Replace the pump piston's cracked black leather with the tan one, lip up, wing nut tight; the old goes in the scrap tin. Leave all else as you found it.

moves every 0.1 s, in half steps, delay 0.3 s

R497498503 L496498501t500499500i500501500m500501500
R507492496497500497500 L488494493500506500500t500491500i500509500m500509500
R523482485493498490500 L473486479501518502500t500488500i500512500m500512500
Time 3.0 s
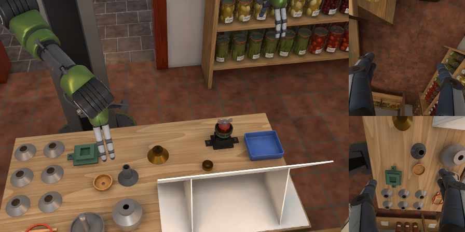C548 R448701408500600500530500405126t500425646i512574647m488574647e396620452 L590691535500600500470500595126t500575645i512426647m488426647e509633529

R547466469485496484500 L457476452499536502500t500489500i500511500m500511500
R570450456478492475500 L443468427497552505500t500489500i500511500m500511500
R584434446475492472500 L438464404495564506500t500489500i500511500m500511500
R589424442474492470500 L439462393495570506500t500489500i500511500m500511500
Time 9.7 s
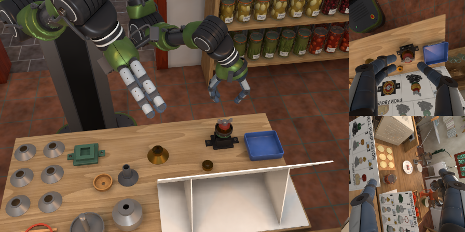C548 R492621362555557439499427431126t500425646i512574647m488574647e409620439 L539697441499600500598501479043t500531646i512470647m488470647e474677508

L482560501
L489546499500500500500
L485526490
L475510478
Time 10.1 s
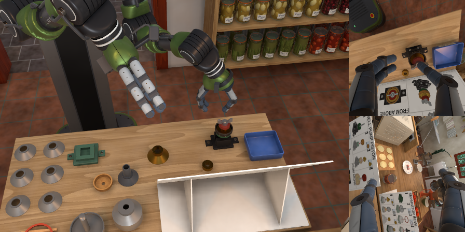C548 R491621362555557439499427431126t500425646i512574647m488574647e409620439 L531708441500600500598500478043t500531646i512470647m488470647e468680514

L474500462
L483498451
L510498449
L533498455
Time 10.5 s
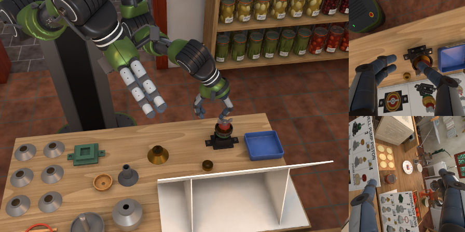C548 R492621362555557439499427432126t500425646i512574647m488574647e409620439 L529713439500600500598500478043t500531646i512470647m488470647e467680513

L550498479
L556498504
L546496534t500503501
L527496555t500504501
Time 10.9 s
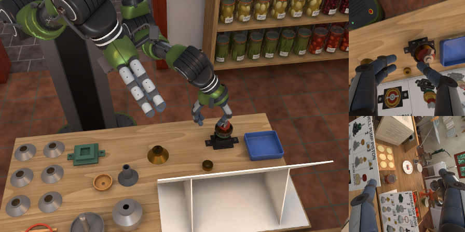C548 R491621362555557439499427432126t500425646i512574647m488574647e409620439 L530713431500600500598500478041t500529645i512470647m488470647e471677507

L495496562
L468496555t500503500
L447498532
L439498506t500499499
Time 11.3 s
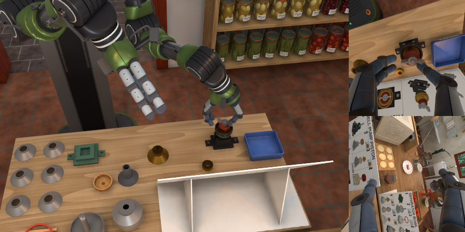C548 R492621362555557439499427431126t500425646i512574647m488574647e409620439 L537713435500600500598500478044t500531646i512470647m488470647e472678510

L446498474t500497499
L461498453t500495499
L489498441t500494499
L517496437t500496500
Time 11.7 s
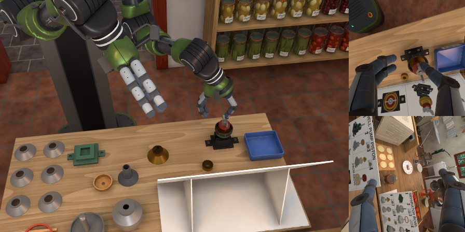C548 R492621363555557439499427432126t500425646i512574647m488574647e409620439 L530713440501600500598499478049t500537646i512470647m488470647e467680515

L542498458
L556496484
L553498518t500503501
L540496544t500504501
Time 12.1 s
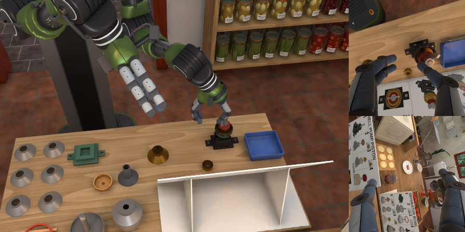C548 R491621362555557439499427432126t500425646i512574647m488574647e409620439 L529712432501600500598500479041t500528645i512470647m488470647e470677508

L513498559t500505501
L487496562
L459498545t500503500
L443498525
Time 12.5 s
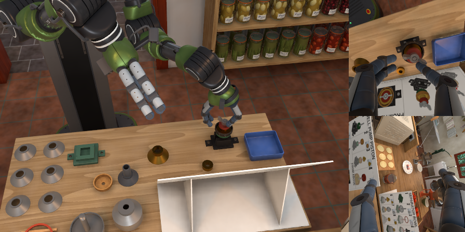C548 R491621362555557439499427431126t500425646i512574647m488574647e409620439 L537712434500600500598500478041t500529645i512470647m488470647e472677509

L441498492
L449498467t500497500
L473498450t500495500
L496496437t500495500
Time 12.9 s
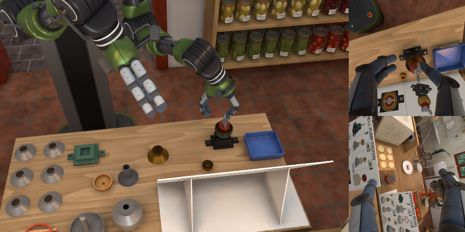C548 R492621362555557439499427432126t500425646i512574647m488574647e409620439 L532712441501600500598499478048t500536646i512470647m488470647e467680515

L528498446
L547496463t500498500
L557498496t500501500
L552496526
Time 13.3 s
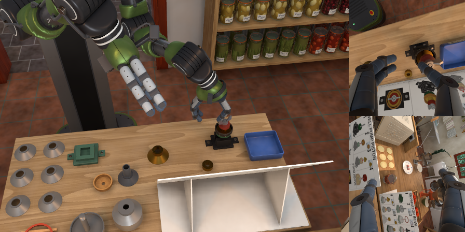C548 R491621363555557439499427432126t500425646i512574647m488574647e409620439 L528712434501600500598500479043t500530646i512470647m488470647e469678509

L532496551t500504500
L506496561
L477496555t500504500
L454498541
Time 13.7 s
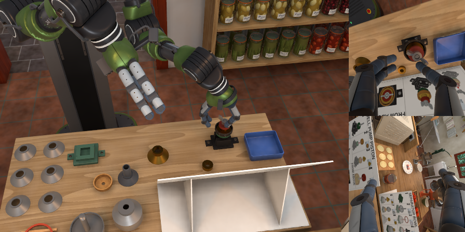C548 R491621362555557439499427431126t500425646i512574647m488574647e409620439 L536712432500600500598500478041t500528645i512470647m488470647e472677508

L441498513
L440498487t500498500
L456498459t500496500
L477498444t500495500
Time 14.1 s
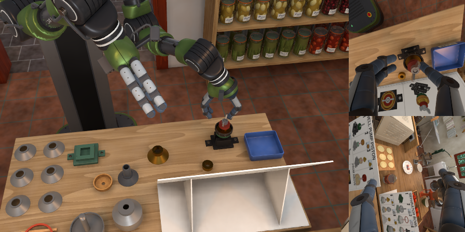C548 R492621362555557439499427432126t500425646i512574647m488574647e409620439 L534712441501600500598499478047t500535646i512470647m488470647e468680514

L508498437t500495500
L533498449
L551498476t500499500
L556498504t500502500
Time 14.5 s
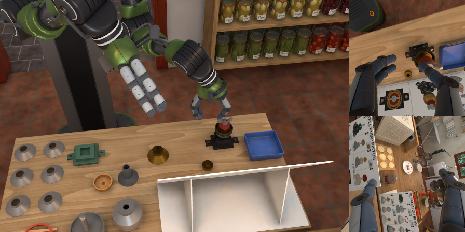C548 R491621363555557439499427432126t500425646i512574647m488574647e409620439 L527712436501600500598499479044t500531646i512470647m488470647e468678510

L544496537t500503500
L527496555t500504500
L495496562t500504500
L470496553t500504500
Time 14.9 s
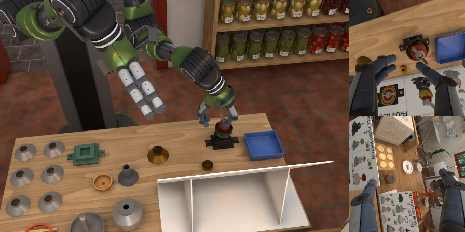C548 R491621362555557439499427431126t500425646i512574647m488574647e409620439 L535712431500600500598500478040t500528645i512470647m488470647e472677507

L447498532
L438498504
L445498475t500497500
L462498455t500495500
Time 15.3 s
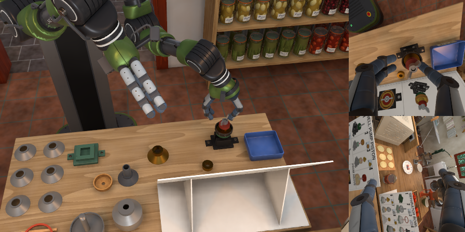C548 R492621362555557439499427432126t500425646i512574647m488574647e409620439 L535711440500600500598500478047t500534645i512470647m488470647e469679514

L489498441t500494500
L517498439
L542498460t500499500
L555498490
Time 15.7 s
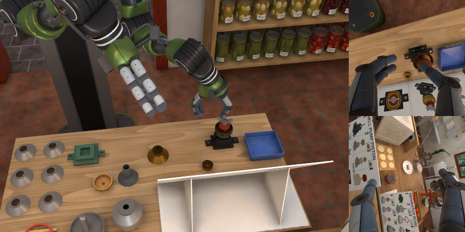C548 R492621363555557439499427432126t500425646i512574647m488574647e409620439 L527711437501600500598499479045t500532645i512470647m488470647e468679511

L551496523t500501500
L538496545
L515496552
L493498548
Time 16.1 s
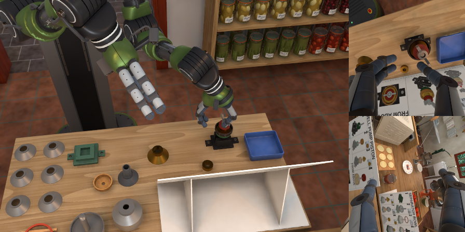C548 R491621362555557439499427431126t500425646i512574647m488574647e409620439 L534712430500600501598500478043t500530645i512470647m488470647e472676506

L479498535
L478498523
L494500500
L511504482
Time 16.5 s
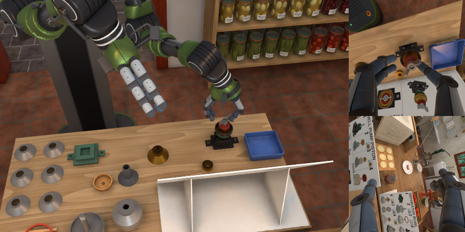C548 R491621363555557439499427432126t500425646i512574647m488574647e409620439 L537711438500600500598500478044t500531645i512470647m488470647e471678511

R497498503 L528506467
L532506466
L522504475
L511500486
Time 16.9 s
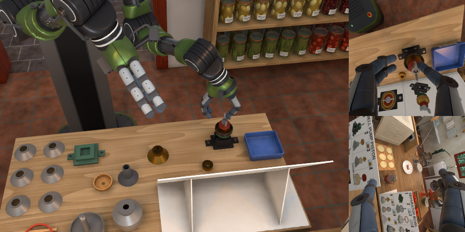C548 R491621362555557439499427432126t500425646i512574647m488574647e409620439 L536712438500600500598500478044t500531645i512470647m488470647e472678510

hold
hold
hold
hold
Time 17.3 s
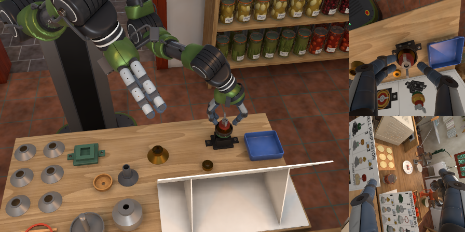C548 R491621362555557439499427431126t500425646i512574647m488574647e409620439 L540713434500600500598500478044t500531645i512470647m488470647e474676507

L499498502500494500500t500495500i500505500m500505500
L499498502500486500500
L497498503500474500500t500495500i500505500m500505500
L496496501500468500500t500495500i500505500m500505500
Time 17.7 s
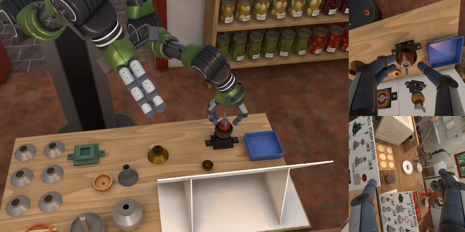C548 R491621362555557439499427431126t500425646i512574647m488574647e409620439 L540713434500600500598500478044t500531645i512470647m488470647e474676507

L497496503500470500500t500495500i500505500m500505500
L499496502500476500500t500495500i500505500m500505500
L498498501500484500500t500495500i500505500m500505500
L498498501t500495500i500505500m500505500
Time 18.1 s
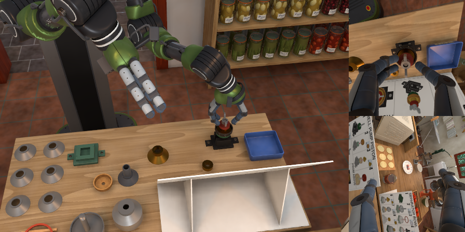C548 R491621362555557439499427432126t500425646i512574647m488574647e409620439 L540713434500600500600500492031t500525645i512476647m488476647e475675505

Lt500495500i500505500m500505500
Lt500495500i500505500m500505500
Lt500495500i500505500m500505500
Lt500495500i500505500m500505500
